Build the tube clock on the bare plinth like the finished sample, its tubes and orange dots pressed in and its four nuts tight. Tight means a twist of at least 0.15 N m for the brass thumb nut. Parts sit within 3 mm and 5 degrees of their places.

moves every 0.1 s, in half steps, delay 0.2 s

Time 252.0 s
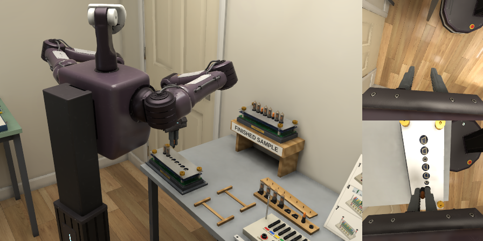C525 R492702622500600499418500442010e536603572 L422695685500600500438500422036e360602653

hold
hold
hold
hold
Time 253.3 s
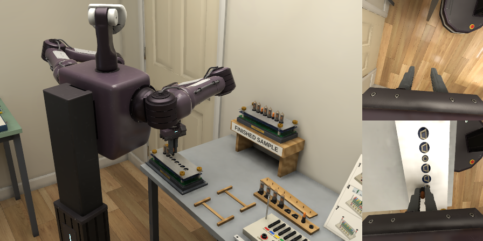C525 R492710622500600500418500442010e536608573 L422695685500600500438500422036e360602653

R491502490
R494504494
R497508495
R501508496
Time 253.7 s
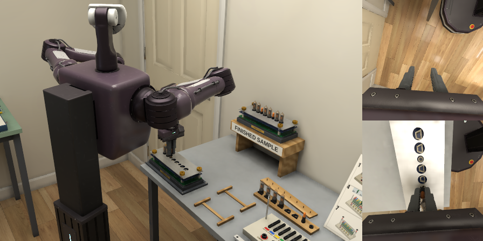C525 R489711621500600500418500442010e535608573 L422695685500600500438500422036e360602653

R501506498
R501506498502500501500
R501506498
R499506496
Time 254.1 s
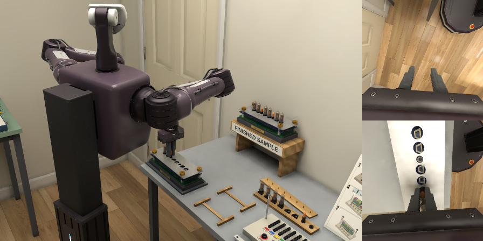C525 R489713621500600500418500442010e535609574 L422695685500600500438500422036e360602653

R499504497
R499504496
hold
R501500496
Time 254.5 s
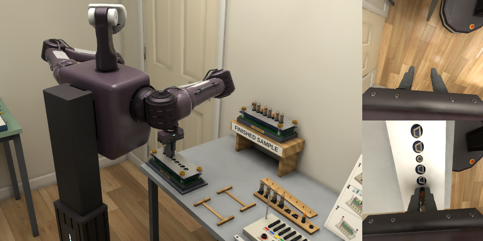C525 R489714621500600501418500442010e535610574 L422695685500600500438500422036e360602653

hold
R501500496
R501504496e496498505
R501510496e495500509 Le506496502
R501514496
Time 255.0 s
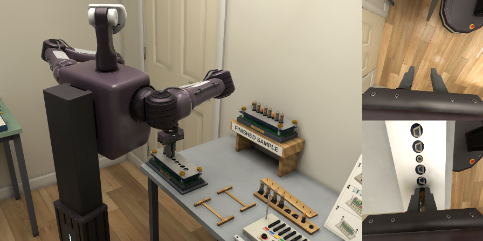C525 R489715621500600501418500442010e535611574 L422695685500600500438500422036e360602653

R501518496
R502518494
R502516494
R502506494
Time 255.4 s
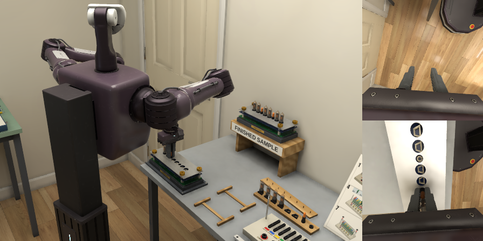C525 R489715621500600501418500442010e535610574 L422695685500600500438500422036e360602653

R502496494
R502494494
hold
hold
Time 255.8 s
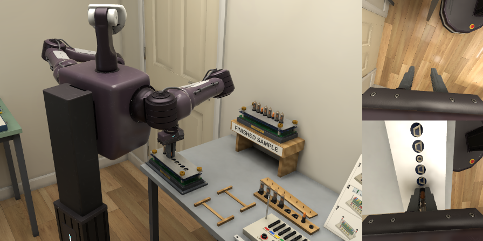C525 R489715621500600500418500442010e535610574 L422696685500600500438499422036e360602653

hold
hold
R502496494498500499524
R502498494
hold
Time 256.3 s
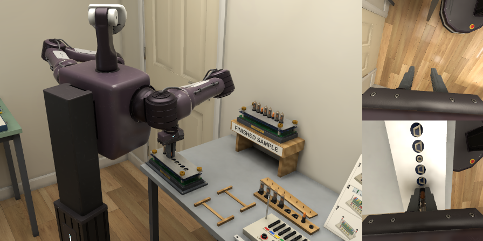C525 R489715621500600501418500442010e535610574 L422695685500600500438500422036e360602653

hold
hold
hold
hold
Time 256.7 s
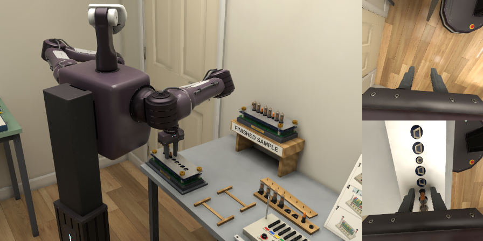C525 R489715620500600500418500442034e535610574 L422695685500600500438500422036e360602653

hold
R499498497
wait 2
R501470498
R504442495
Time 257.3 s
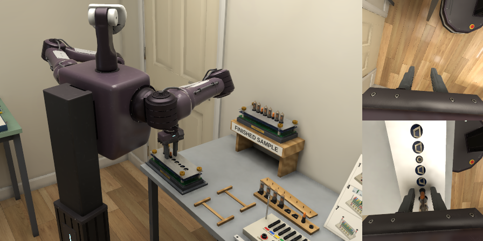C525 R489715620500600500418500442034e535610574 L422695685500600500438500422036e360602653

R523430482
R545436467
R568460453e548468438
R587488443e552480427
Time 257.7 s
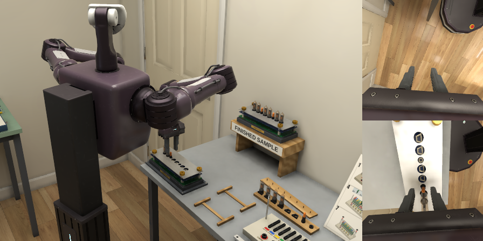C525 R491705619500600500418500442034e538604571 L422695685500600500438500422036e360602653

R593504438e549494424
R593506438e544498420
R593506438e539496414
R591506438e530496417
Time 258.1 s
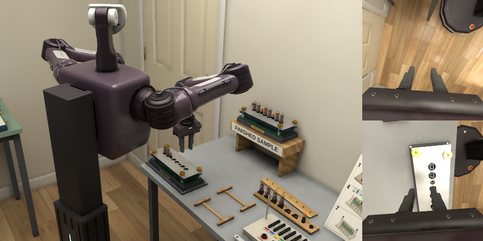C525 R509700608500600500418500442034e549600554 L422695685500600500438500422036e360602653

R590506440
R593506438
R593506438
R593506438e508506427
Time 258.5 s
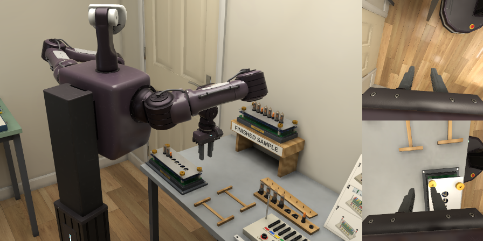C525 R529702595500600500418500442034e557599535 L422695685500600500438500422036e360602653

R592506440e504506432
R592506440e501520433
R591506438
R591506438
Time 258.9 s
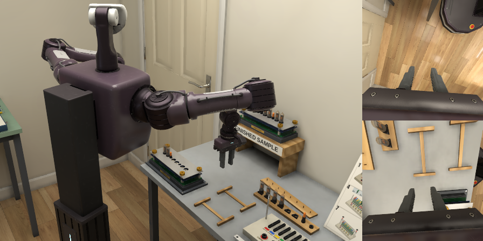C525 R550703582500600500418500442034e559601516 L422695685500600500438500422036e360601653

R592506440
R592506440
R590504440
R590506440
